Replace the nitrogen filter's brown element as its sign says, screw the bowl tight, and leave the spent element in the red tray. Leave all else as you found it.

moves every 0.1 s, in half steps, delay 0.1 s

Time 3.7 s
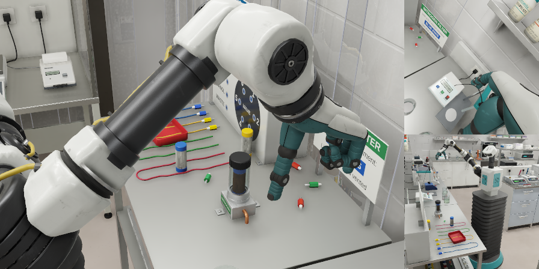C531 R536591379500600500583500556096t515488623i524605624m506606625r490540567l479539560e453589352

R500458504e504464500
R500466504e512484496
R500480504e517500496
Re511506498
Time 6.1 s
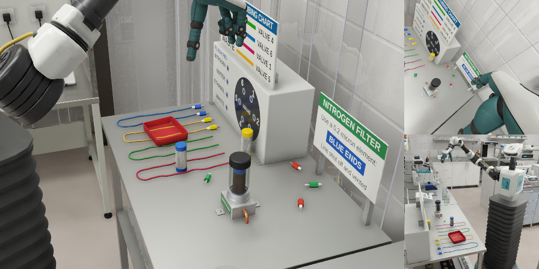C531 R507583473500600500570500571096t515488623i524605624m506606625r490540567l479539560e433582425

B502523509
B501512505
hold
hold
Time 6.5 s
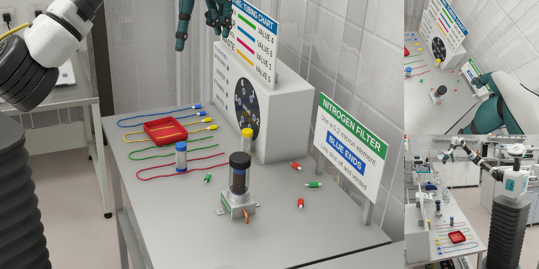C531 R502583482500600500569500573096t515488623i524605624m506606625r490540567l479539560e429582436

hold
hold
hold
hold
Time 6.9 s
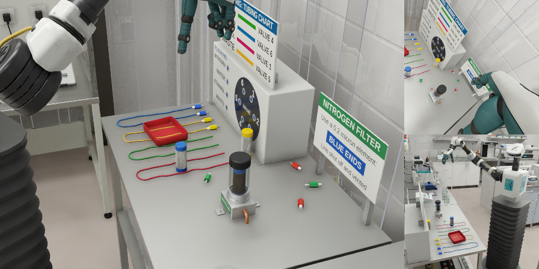C531 R503584481500600500569500573096t515488623i524605624m506606625r490540567l479539560e429582435

hold
hold
hold
hold
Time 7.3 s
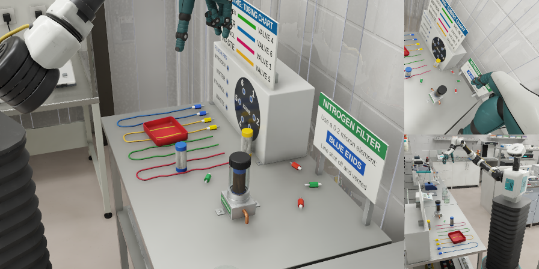C531 R502583482500600500569500573096t515488623i524605624m506606625r490540567l479539560e429582435

R500498504
R505506510
R516518515
R530536522
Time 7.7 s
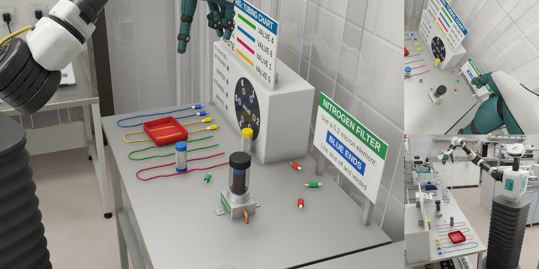C531 R503585482500600500569500573096t515488623i524605624m506606625r490540567l479539560e429582436

R543554527500502500500
R550572536
R554586542498502499500
R554600549497502501500
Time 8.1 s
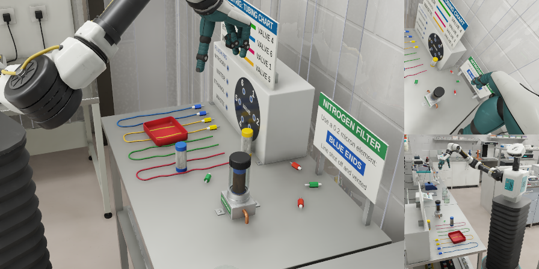C531 R513598488500600500569500572096t515488623i524605624m506606625r490540567l479539560e436591439

R550610554e537578531
R544616553500502500500e539598538
R540624558501502498500e532598540
R532626557
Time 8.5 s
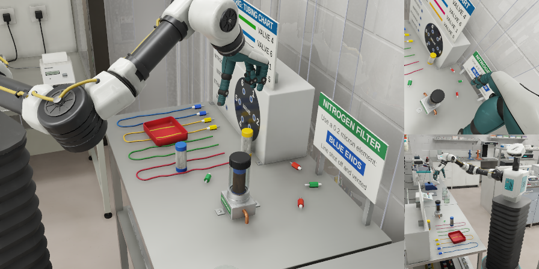C531 R524624499499600500570501571096t515488623i524605624m506606625r490540567l479539560e444607446

R520620555499502497500
R508612550
R502602546500502500500
R498588540
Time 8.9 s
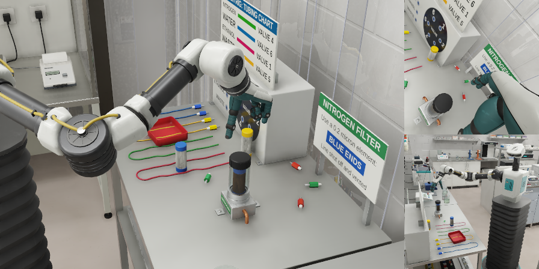C531 R529650511500600499571501570096t515488623i524605624m506606625r490540567l479539560e447626454

R493570534501502498500
R491554524
R492534516
R495514507
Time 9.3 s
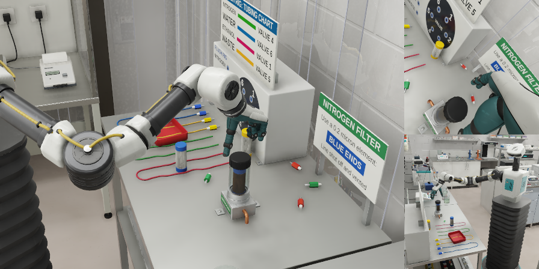C531 R528665517500600500572500570096t515488623i524605624m506606625r490540567l479539560e446638459

hold
R497496501
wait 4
R496492500
R495492502
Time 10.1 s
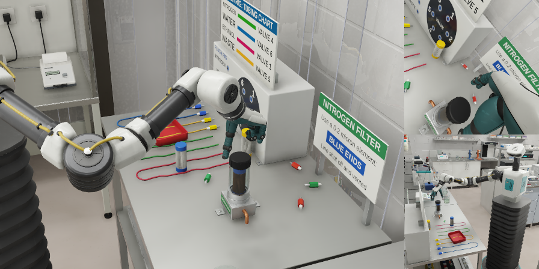C531 R528667518500600500572500570096t515488623i524605624m506606625r490540567l479539560e445640460

hold
hold
hold
R496504500500510500500t500511501i500485501m500488500
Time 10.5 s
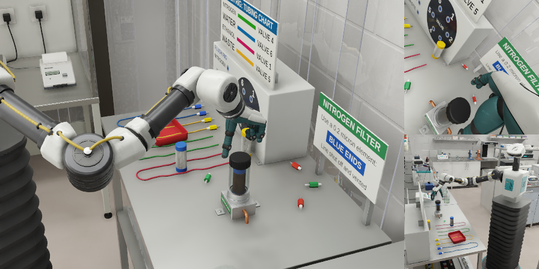C531 R528666518500600500572500570096t515488623i524605624m506606625r490540567l479539560e445639459

R494514500500522500500
R494520500500528500500t500513501i500487500m500488500
R496520500500528500500t500510500i500497500m500490500
R496522500500528500500t500506500i500497500m500495500
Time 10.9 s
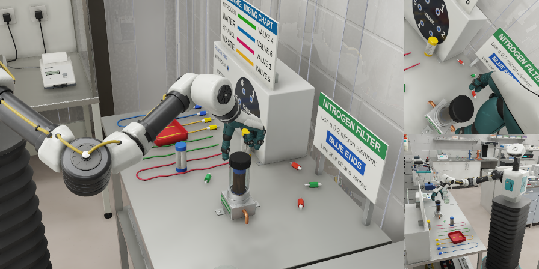C531 R527670518500600500582500557077t515500624i524590625m506594625r490540567l479539560e444641458

R497522501500528500500t500504500m500495500
R497520501500528500500t500509500i500494500m500497500r500501499
R497516501499532497500t500501500i501500500m500499500
R497510501498558499500i500501500
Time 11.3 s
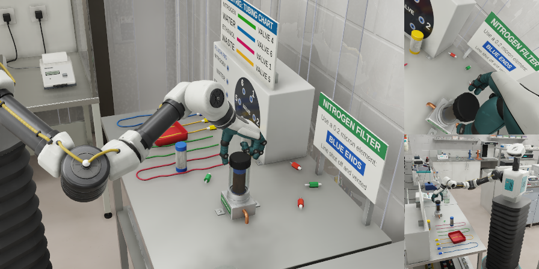C531 R527674518500600501591500541066t515506624i524587625m506588625r490540566l479539559e442647461

R497502501500584500500t500497500i500502500
R499496504500598500500
R499496504498602499500
R497496503497602501500m500499500
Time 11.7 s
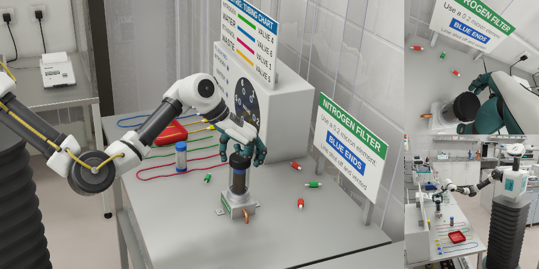C531 R527676517500600501597500475067t515506624i524588625m506588625r490541566l479539559e440660479

R497498501499600502500
R497496501499600502500
R496496500497598501500
R496494500497590501500
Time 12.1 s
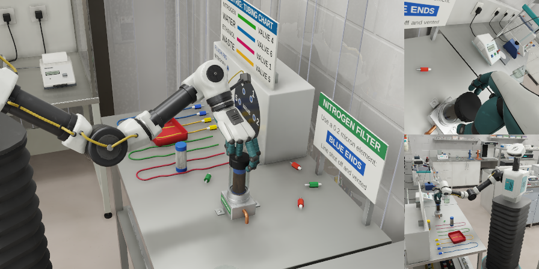C531 R527676518500600501554501416066t515506624i524588625m506587625r490541566l479539559e443658507

R496496499498578499500
R496494499498562499500
R496496500500536500500
hold
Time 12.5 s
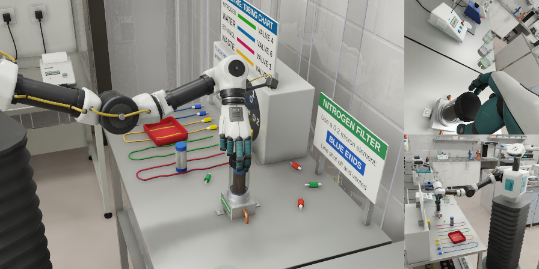C531 R527676518500600500503500400066t515506624i524588625m506587625r490541566l479539559e449644521

R494496498
hold
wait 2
Rt500502500i500498500m500498500
Rt500512500i500488500m500488500
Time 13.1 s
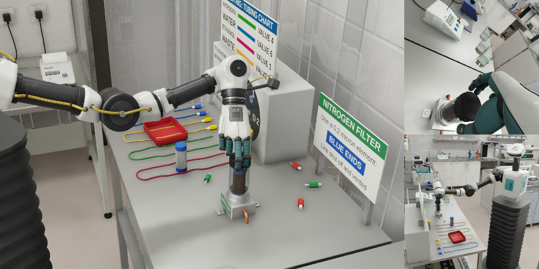C531 R527676518500600500502500400066t515506624i524588625m506587625r490541566l479539559e449642522

hold
Rt500511500i500489500m500488500
Rt500500499i500499500m500499500
Rt501517497i499492498m500492497r500500499l500500499
Rt503534492i498484497m500485495r500500497l501500497
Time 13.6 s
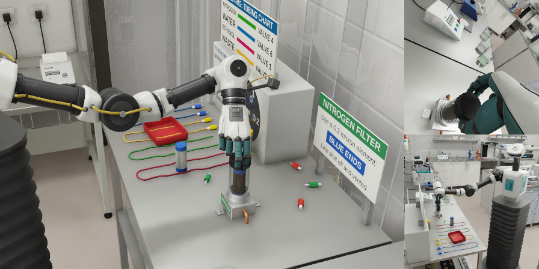C531 R527676518500600500502500400050t515513624i524578626m506578626r490541566l479539559e449642522

Rt504542487i498479495m500480493
Rr500500497
R498494499500492500500t504542486i498477495m499477493r500500497l501501497
R498494499500484500500
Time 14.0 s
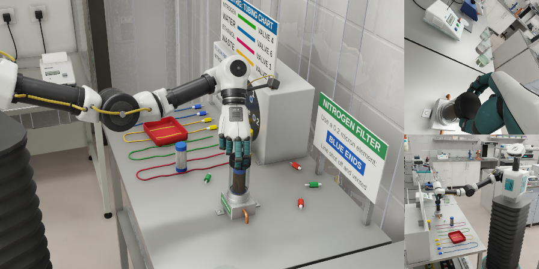C531 R527676518500600500502500400046t515516624i524578625m506577625r490540562l479539556e449642522

R498496499500468500500r500500497
R498496499501452498500r500501497l500500498
R500496500501430498500
R502496501501410498500t495542485m502481493r500501497l500500498
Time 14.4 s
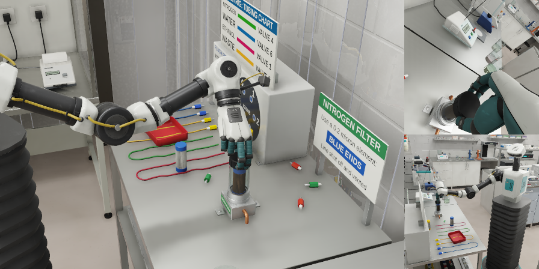C531 R526676518500600501530501404045t523516624i523578625m504574625r490541559l479540553e447650517

R504496501501396498500
R503496503498388499500t492542485r500501498l500501499
R499496502498388499500
R497496501501388498500
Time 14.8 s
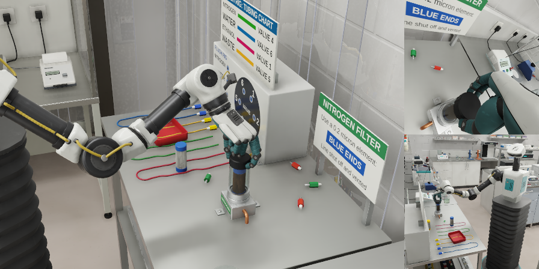C531 R527676518500600500587500451046t514515624i524576625m506576625r490542557l479540552e441661498

R496496500501388498500t503543486i498479495r499501499l500501499
R496496500500388500500
R496496500502394501500
R496496500502406501500t505543486r500501500
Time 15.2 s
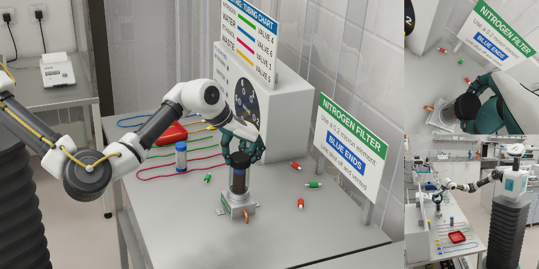C531 R527676518500600499595500532046t512515624i525576625m506576625r490543556l478542551e441654468

R496496499502414501500
R498496499500418500500t506543486
R498496499500420500500
R498496499500422500500
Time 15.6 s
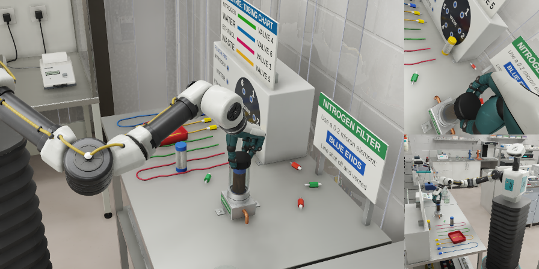C531 R527676518500600499557501582046t513515624i525576625m506576625r490543556l478542551e444643461

R499496497503424499500
R497496497503428499500t506543486i496479495
R496496499500432500500
R496496500500454500500
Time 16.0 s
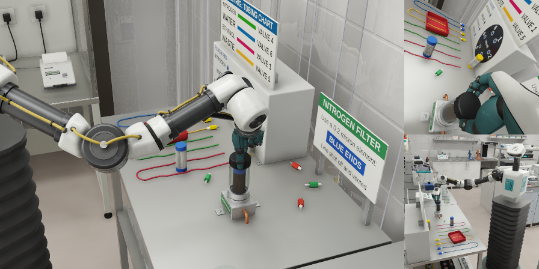C531 R527676518500600500512500599046t514516624i525577626m506577625r490543556l478542551e451641475

R496496500500480500500
hold
hold
Rt501537489i498480496m500482494
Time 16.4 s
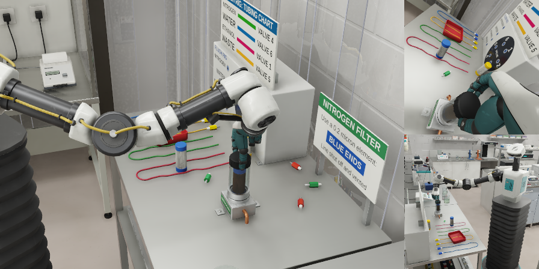C531 R528676518500600500491500600046t517516624i523577626m506576625r490543556l478542551e455638485

R494496500500502500500t500516497i499492499m500492498
R494496500500504500500t500499500i500501500m500501500
R496496499500508500500t500497500i500503500m500503500
R496496499500532500500t501496500i500505500m500504500
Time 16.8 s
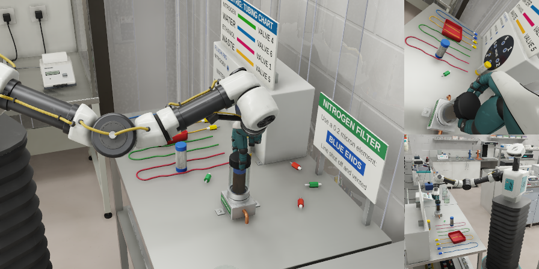C531 R527676518500600500493500600049t516514624i524579626m506578626r490543556l478542551e454638484

R496496499500560500500t500489500i500511500m500511500r500498503l500499503
R494496498501572498500t499492500i500509500m500508500r500499503
R494496500501576498500t499496500i500503500m500505500r500498507l501498506
R495496502502578501500t499501500r500500504l501499503
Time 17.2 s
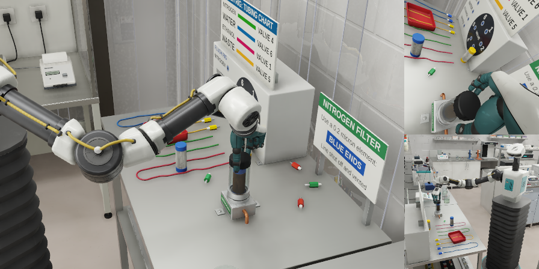C531 R528676517500600499536501593068t516505625i524589626m506587626r490542559l478541553e448642469

R496496505502580501500t499502500r500499503l500500502
R497496503502580501500r500500502l500500502
R499498502500580500500
R499498502500588500500r500500502
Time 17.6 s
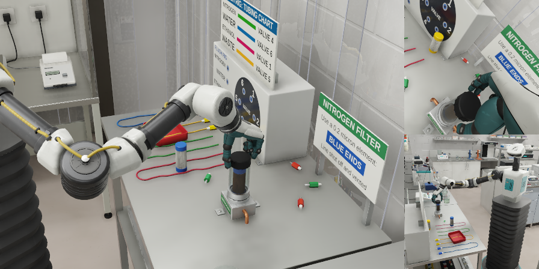C531 R527676517500600500582500557065t515507625i524587626m506587626r490541563l478540557e443644459

R499498502500600500500r500500502l500500502
R499498502500610500500
R497498501500612500500r500499501l501500501
R496498505499610502500r500499501
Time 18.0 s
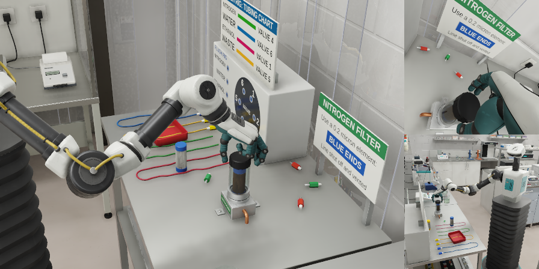C531 R528676517501600501599500485065t515507625i524587626m506587626r490541565l478539559e441658476

R496498505499610504500
R494498504497606503500
R495498502497602501500
R495498502499596502500
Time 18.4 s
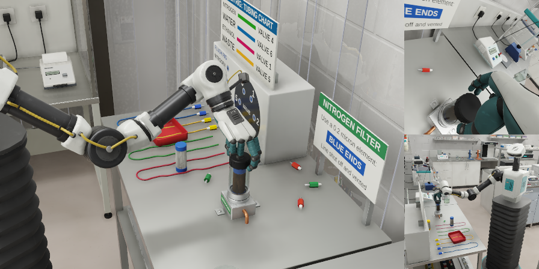C531 R528676518501600501557500418065t515507625i524587626m506587626r490540566l479540559e443659505

R496496500499582502500
R494494500499566502500
R493494502500538500500
hold
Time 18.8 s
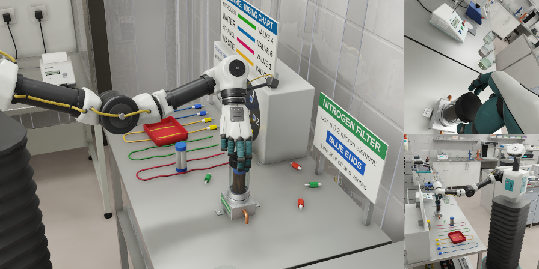C531 R527676518500600500504500400065t515507625i524587626m506587626r490540566l479540559e449644521

hold
R496496499
hold
hold
R496496499
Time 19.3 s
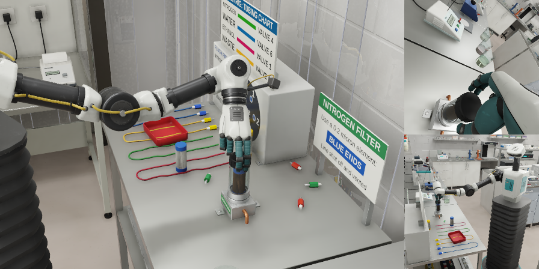C531 R527676518500600500502500400065t515507625i524587626m506587626r490540566l479540559e450642522

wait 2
R496496499m500499500
Rt500511500i500489500m500488500
hold
Rt500511500i500489500m500489500
Rt500498500m500499500
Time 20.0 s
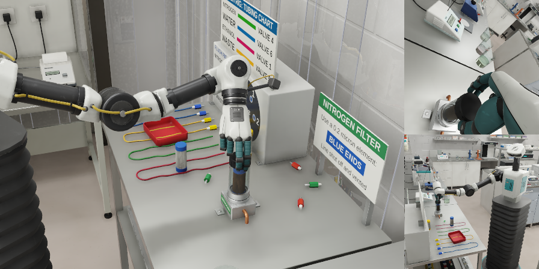C531 R527676518500600500502500400051t515513625i524579626m506578626r490540566l479540559e450642522

R496496500500498500500t501514498i499493499m500492498r500500499l500500499
R496496500500496500500t502530493i499485497m500485495r500500497l500500497
R496496500500482500500t503543486i498479494m500479492
R496496500500462500500r500500497
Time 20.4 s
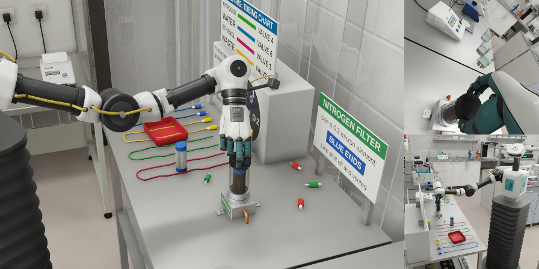C531 R527676518500600500505500400047t516515624i524576626m506577626r490540564l479540557e449642521

R496496499500438500500t503543486i497477494m500477492r500500497l501501498
R496496499500422500500t502541487i497478495l501501498
R496496499500410500500t502537489i498480495m499480493r500500497l501501498
R496496499500398500500t501531492i498483496m499483495r500500497l500500498
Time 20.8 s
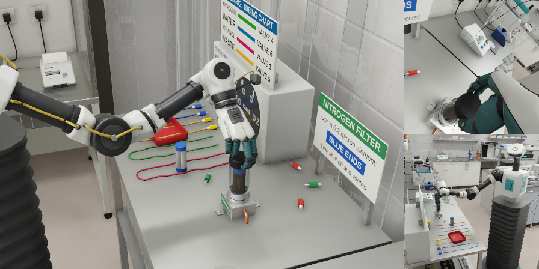C531 R527676518500600500552500415046t516515625i524575626m506576625r490540561l479540555e445654512

R496496499500392500500t500526494i499486497m500486496l500500498
R497496497501392498500t499522496i499488498m501488497r500501497l500500498
R497496497501390498500t498520496i499490498m501489497l500501498
R496496499500390500500t497519497m500490498
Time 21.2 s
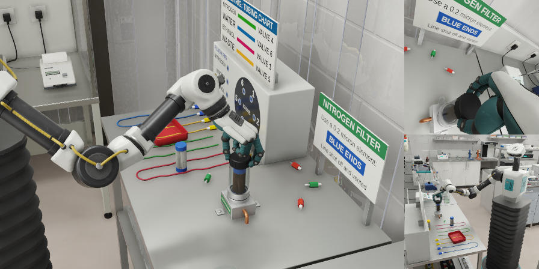C531 R527676518500600500598500478047t517514624i525575625m506576625r490540558l479541552e441661487

R496496499500394500500t497522496i498489498m499489497r499501499
R496496499502406501500t498529493i498485497m499485496
R497496497502412501500t499535491i498482496m500482494r500502499
R498496495502416501500t500537490i498480496m500480494
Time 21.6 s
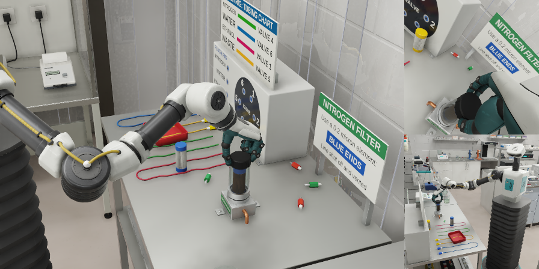C531 R527676518500600499585500552047t516515624i524576625m506576626r490541557l478542551e442648462

R500496496502422501500
R500496496502422501500t500534491i497481496m499481494
R500496494500422500500t500533491i497483496m499482494
R500496494499420502500t499529493i497485497m500484495
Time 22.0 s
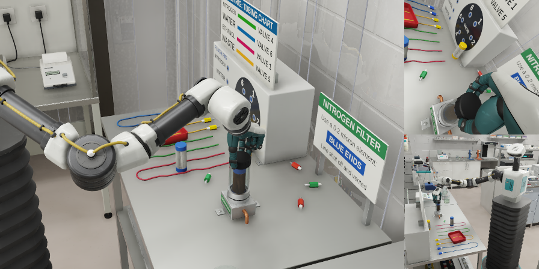C531 R527676518501600500540500592046t516515624i525576626m506577626r490543556l478541551e446642463

R500496496499430502500t498526494i498486497m500485496
R500496496500446500500t497524495m500485496
R499496497500466500500t497523495m500486496
hold
